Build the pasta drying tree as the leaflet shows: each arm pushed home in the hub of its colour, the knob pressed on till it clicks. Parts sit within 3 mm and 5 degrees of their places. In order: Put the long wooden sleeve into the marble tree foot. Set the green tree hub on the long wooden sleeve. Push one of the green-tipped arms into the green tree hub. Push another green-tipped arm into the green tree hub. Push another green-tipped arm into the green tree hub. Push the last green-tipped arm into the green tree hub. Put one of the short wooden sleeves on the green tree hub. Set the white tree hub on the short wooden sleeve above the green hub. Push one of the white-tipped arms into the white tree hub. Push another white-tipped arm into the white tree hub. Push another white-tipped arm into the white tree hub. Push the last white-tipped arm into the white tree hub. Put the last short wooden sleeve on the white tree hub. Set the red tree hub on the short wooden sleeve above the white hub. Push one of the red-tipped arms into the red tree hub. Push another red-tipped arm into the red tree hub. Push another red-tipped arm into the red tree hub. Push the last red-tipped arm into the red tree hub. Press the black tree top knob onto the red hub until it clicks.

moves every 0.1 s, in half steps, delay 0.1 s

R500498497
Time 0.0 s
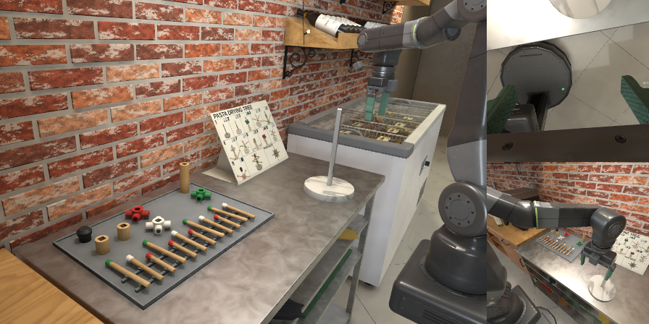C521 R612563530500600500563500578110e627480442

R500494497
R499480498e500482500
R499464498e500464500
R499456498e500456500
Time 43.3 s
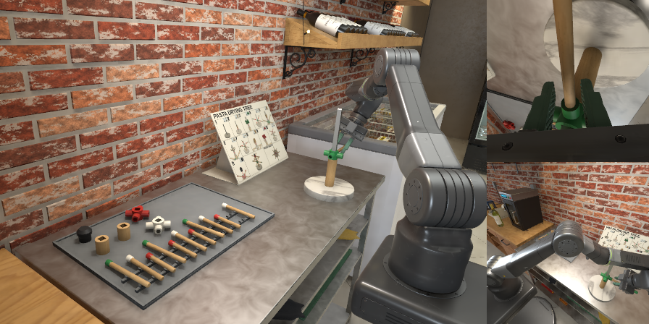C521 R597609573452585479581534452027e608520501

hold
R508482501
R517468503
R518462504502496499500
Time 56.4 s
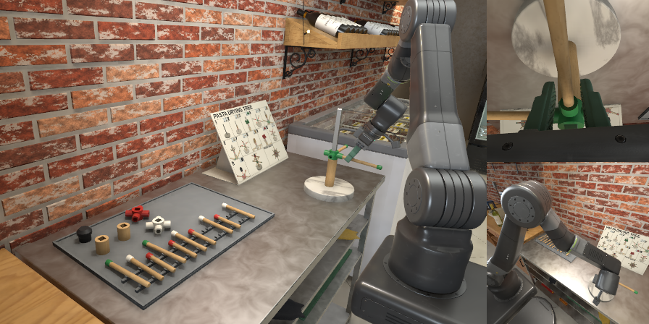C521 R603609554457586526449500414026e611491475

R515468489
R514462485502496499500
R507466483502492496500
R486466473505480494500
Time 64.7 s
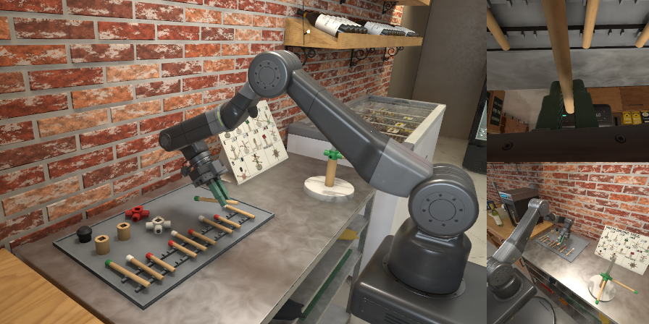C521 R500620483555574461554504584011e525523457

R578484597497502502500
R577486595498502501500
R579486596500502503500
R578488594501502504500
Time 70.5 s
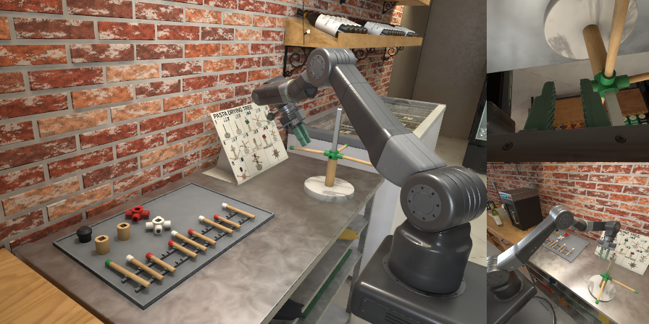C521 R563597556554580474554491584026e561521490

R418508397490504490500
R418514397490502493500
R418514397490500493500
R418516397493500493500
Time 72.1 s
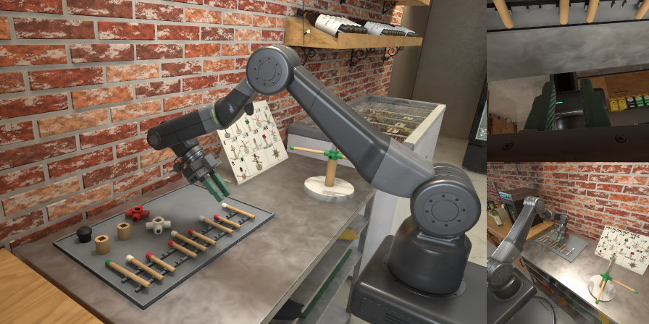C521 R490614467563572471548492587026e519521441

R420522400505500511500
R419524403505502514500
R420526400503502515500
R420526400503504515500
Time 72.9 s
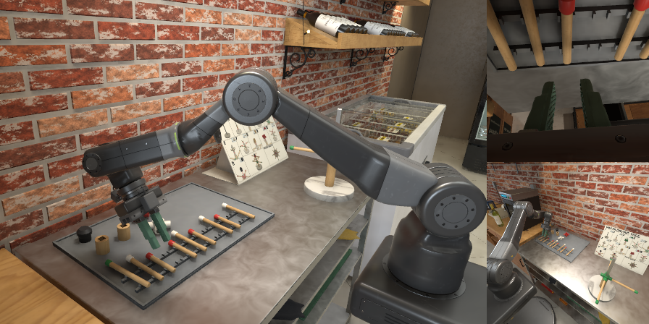C521 R455626425547584473554497584026e507532417

R453526442501510512500
R471518464500508507500
R485514479499506506500
R494506492
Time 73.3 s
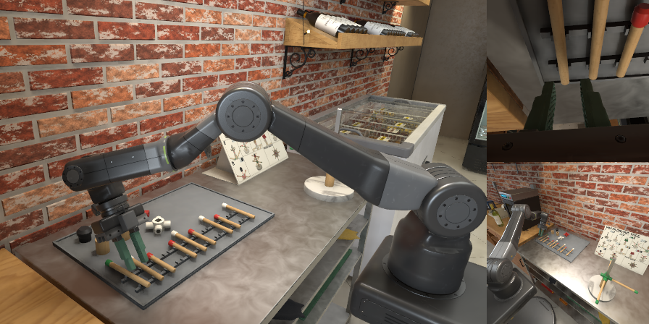C521 R448630416541587472558499581026e505536413

hold
hold
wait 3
R504498505
hold
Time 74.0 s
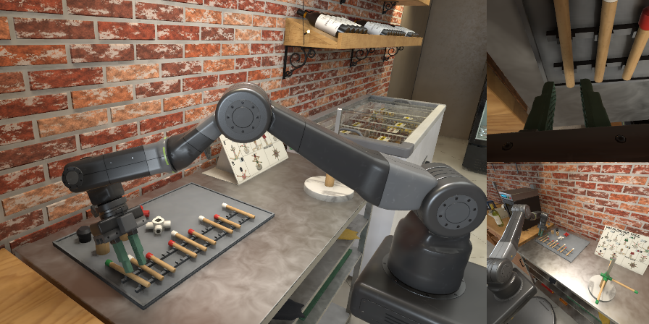C521 R447631415540587471559500581026e505537413

R505496504
hold
R503498500
hold
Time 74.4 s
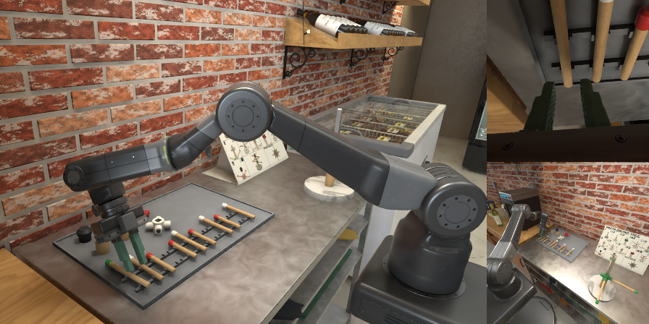C521 R448631416540587471559500581026e505536413

R503514500
R503534500
R503546500
R503544500
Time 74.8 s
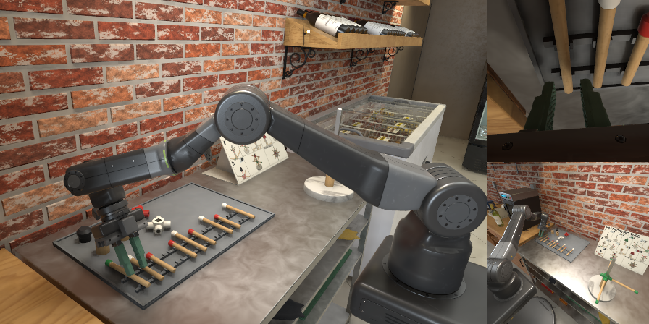C521 R448634416540587471559500581026e504539413

R503526500
R503510500
hold
R503498500500500500474
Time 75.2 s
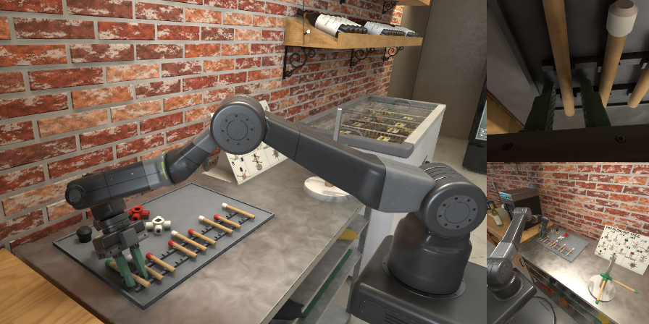C521 R448641416540587471559500581026e503543413

hold
hold
hold
hold
hold
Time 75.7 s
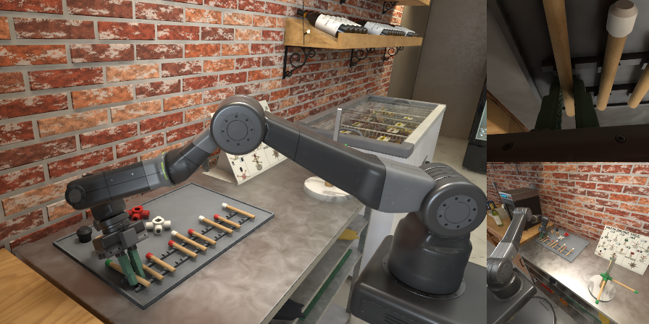C521 R448641416540587471559500581011e503543413

R503496500
R503486500
R503472500
R503462500
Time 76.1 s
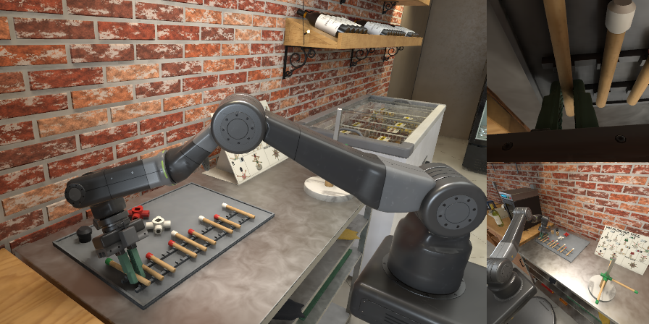C521 R448638416540587471559500581011e503541413

R503458500
R503464500
R503474500
hold
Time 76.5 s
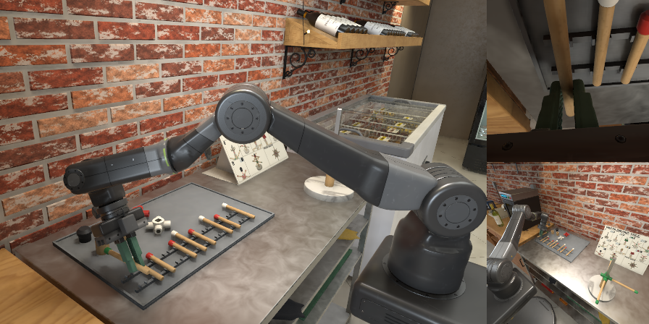C521 R448632416540587471559500581011e505537413

R500494500
hold
hold
R515490511500492503500
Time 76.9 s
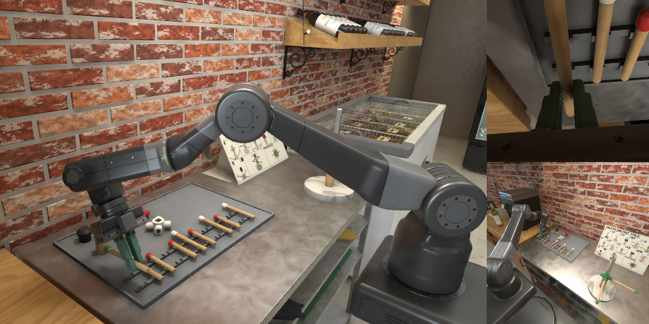C521 R447631416540587471559500581011e505537413

R530484525498484504500
R550476545497478502500
R567474562496472501500
R582474576494468499500
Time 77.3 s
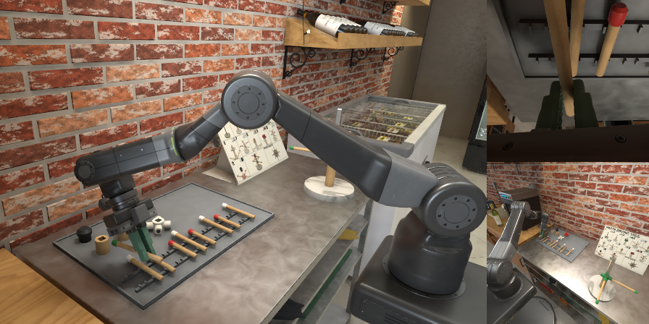C521 R457627424542587475546503589011e509528416

R593478583493466497500
R595482587493468497500
R595482587493470497500
R596482588492470496500
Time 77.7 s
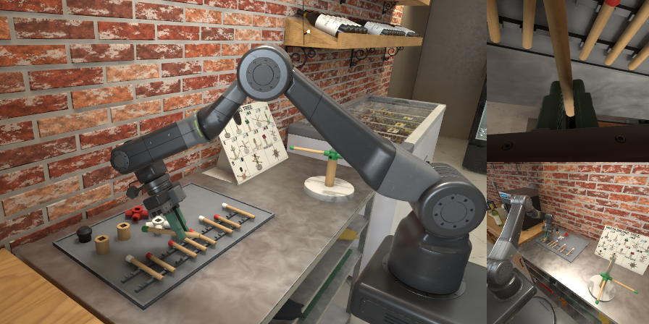C521 R477623443548585481524508597011e516517425

R596484588492472499500
R595486587492472499500
R595486587492472499500
R595486587490472500500
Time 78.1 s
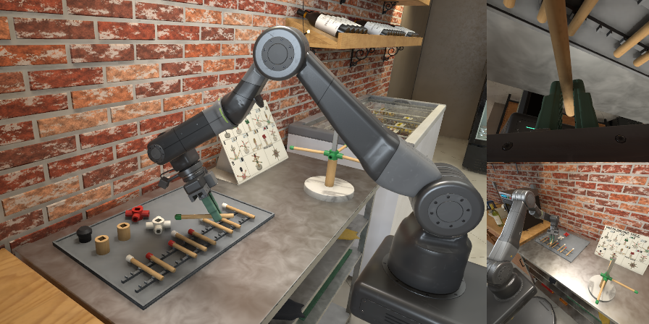C521 R497620461553584485503515599011e524509434

R595484587490472500500
R595486587491472501500
R595486587491474501500
R595486587491474501500
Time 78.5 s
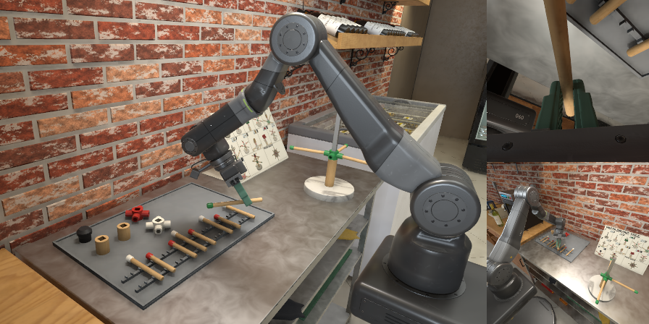C521 R514618478554583489486522597011e532504441

R593486588492472503500
R592486586492470503500
R592486586494470502500
R592486586494472502500
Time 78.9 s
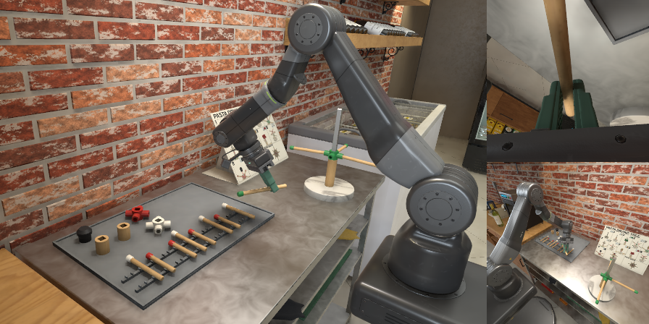C521 R534615496554584494466528590011e542499450

R595486587495470504500
R593486588495470504500
R593486588497468502500
R592486589498466501500
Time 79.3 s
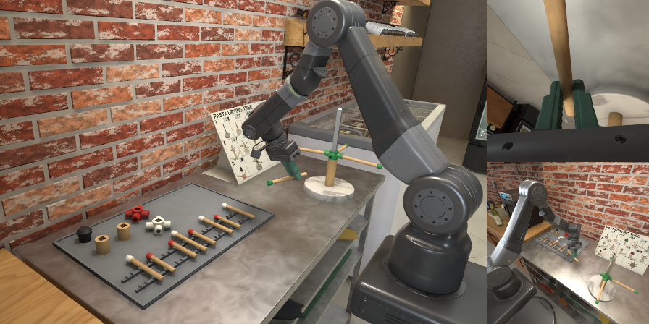C521 R554612515552585502447531579011e554495459

R591486587498466501500
R584486582497466500500
R577488575499466498500
R561490564499470498500
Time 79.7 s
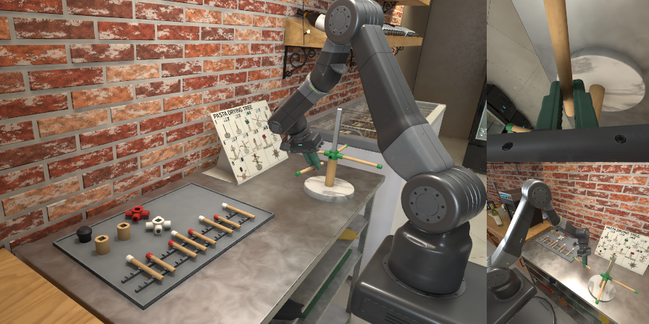C521 R572609533550586512429533562011e565494466

R546492550500474497500
R532494534500482497500
R519496519502488499500
R509498509
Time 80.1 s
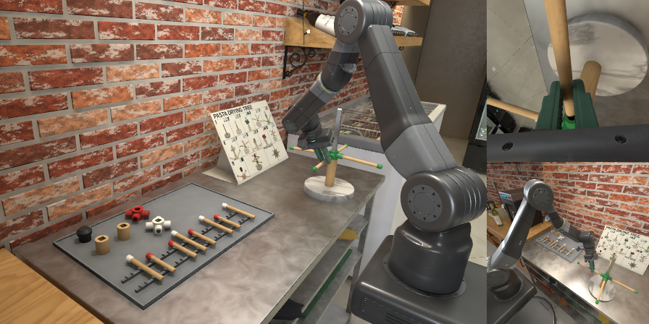C521 R581608543549585519420534549011e571494470

R501498502500498500500
hold
hold
hold
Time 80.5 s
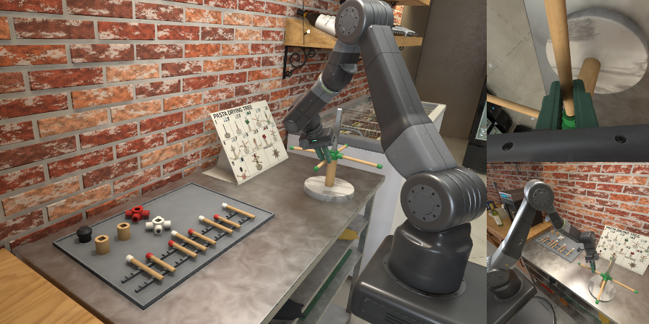C521 R582608544548585520419534548011e572494470

hold
R499498496
R500498493
hold
R499498496
hold
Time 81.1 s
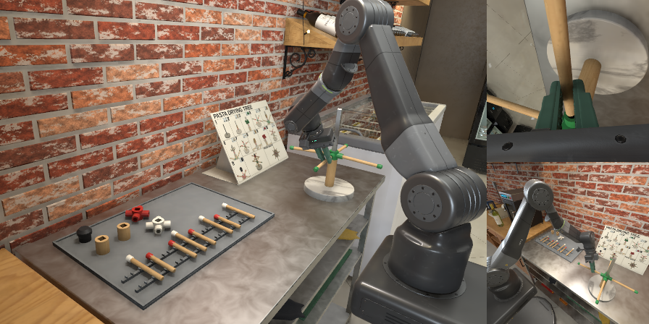C521 R582608543548585520419534548011e572493470

hold
R502498503
R506500508
R508500511
R509498513
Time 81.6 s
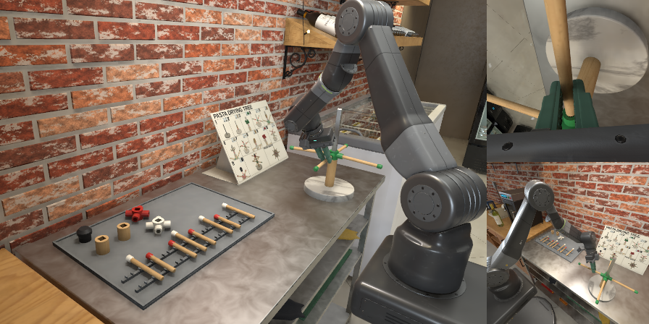C521 R583609545548585520419534548011e572494471

R509498513
R510498510
R509498509
R505498506
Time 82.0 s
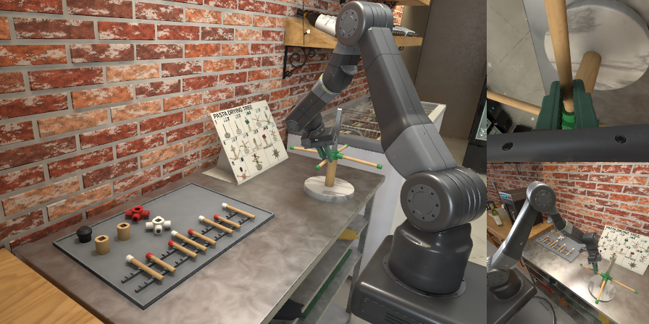C521 R584609548548585520419534548011e573495472

hold
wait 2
R500498497500500500515
hold
hold
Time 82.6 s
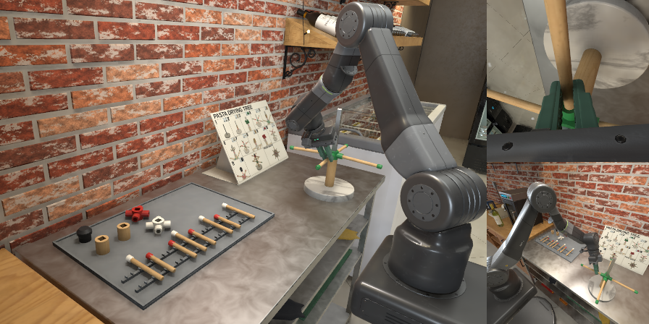C521 R585609549548585520419535548011e573495473

hold
hold
hold
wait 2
R493482493
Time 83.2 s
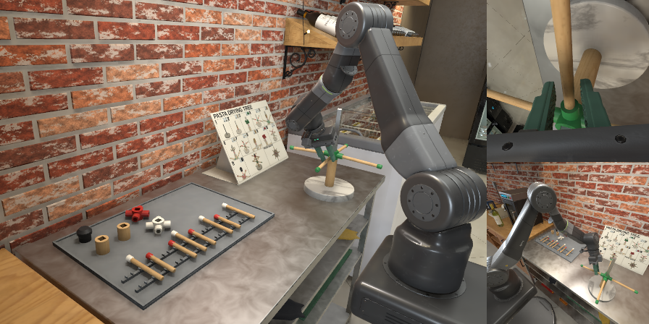C521 R585609549548585520419535548026e573495473

R482466489
R474462484
R469470481498500501500
R448480469495502504500
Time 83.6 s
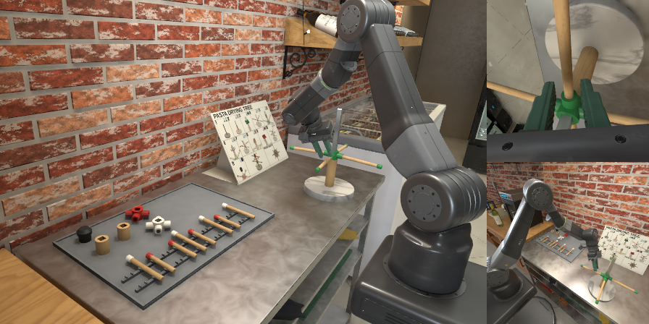C521 R579602546548585520419534548026e572492468

R422488458492504506500
R400498444490504510500
R388506438489504515526
R384512436487506519500
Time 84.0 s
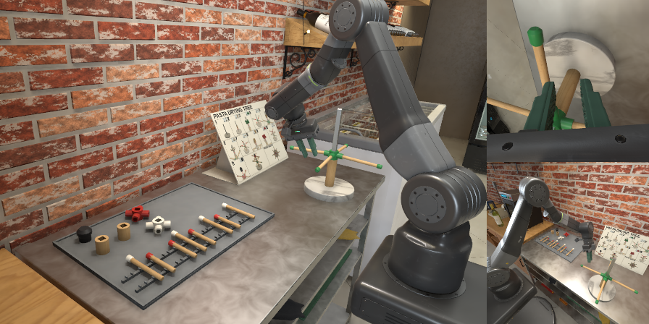C521 R562601537544589514418533548026e567492464

R384516436485506521500
R381518435485504521500
R381518435486504522500
R381520435486506522500
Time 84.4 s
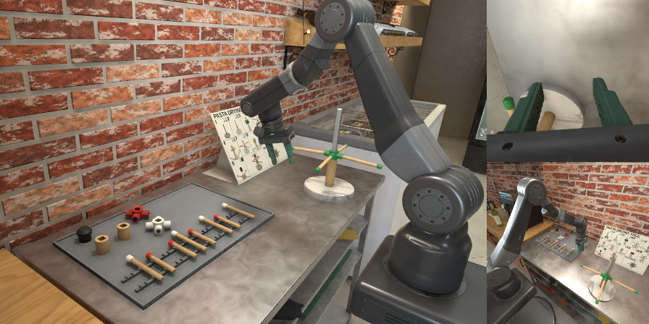C521 R537605524531595504416525548052e558493459

R383520437486506522500
R383520437484504522500
R383518437484504522500
R381520435485506523500
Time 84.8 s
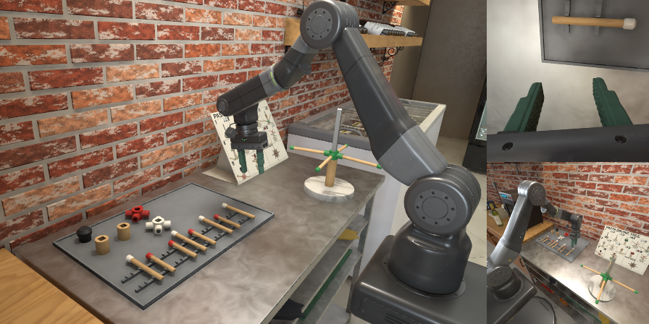C521 R512609510516598493414518548052e549496456

R381518435485506523500
R383518437482506523500
R383518437482506523500
R383520437482506523500
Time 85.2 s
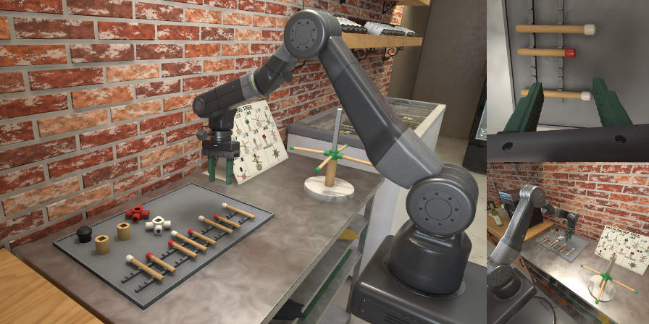C521 R486613497500598480414510550052e540502453

R383518437482506523500
R383518437482506523500
R383518437482506523500
R383518437480508524500
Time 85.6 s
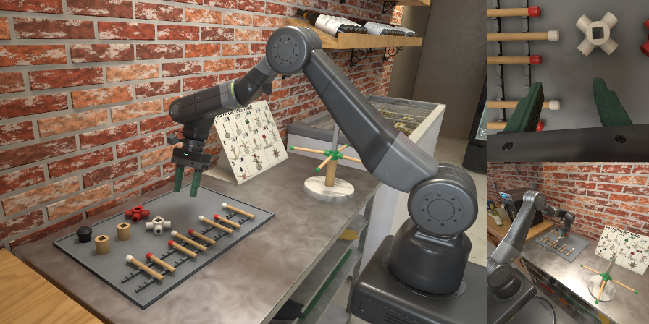C521 R461617483484594468415503553052e531510451

R385518437479508522500
R390520441479508522500
R398522445480510520500
R418522456480510517500
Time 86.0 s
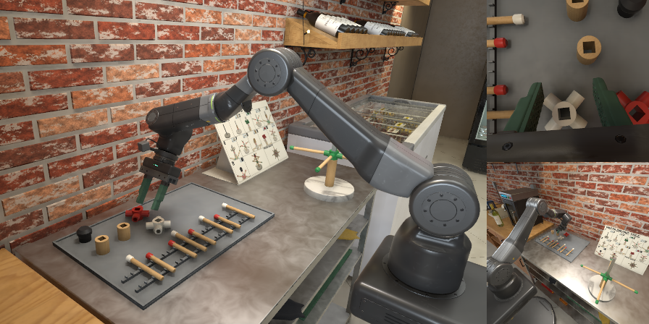C521 R436622469468584456418499557052e521521449

R438522466482508513500
R460518479487506509500
R479512488491504504500
R492504496
